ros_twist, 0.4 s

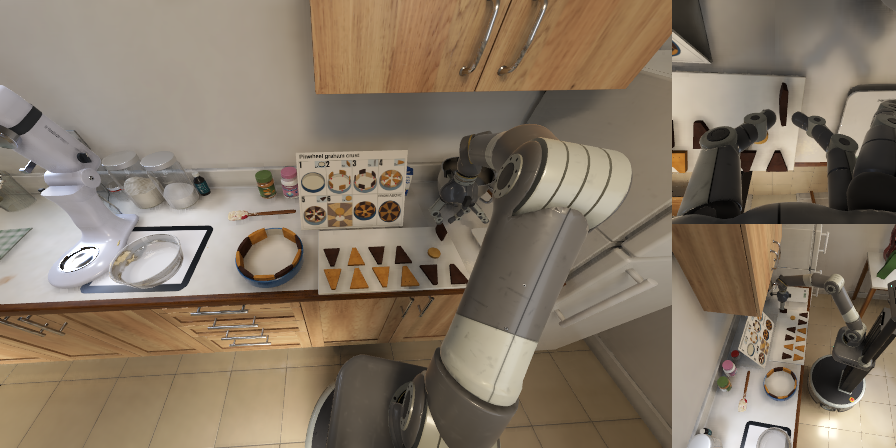R 661 -121 101, 2 -5 -100, 23 -97 5, 20, tips 0 -23 176, 30 122 159, 0 21 178, -30 125 157. Base. Head 11 47. Camera 18 171 695, 67 13 -73, 18 -98 0

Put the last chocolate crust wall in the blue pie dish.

twist: {linear: {x: 0.002, y: -0.001, z: -0.055}, angular: {x: 0.00, y: 0.00, z: 0.00}}
gripper: {position: 0.020}
thumb: {thumb_x: 0.000, thumb_y: 0.000, thumb_z: 0.000}
index: {index_x: 0.000, index_y: 0.000, index_z: 0.000}
middle: {middle_x: 0.000, middle_y: 0.000, middle_z: 0.000}
ring: {ring_x: 0.000, ring_y: 0.000, ring_z: 0.000}
cmd_vel: {linear: {x: 0.000, y: 0.000}, angular: {z: 0.000}}
head: {pan: 0.00, tilt: 0.00}
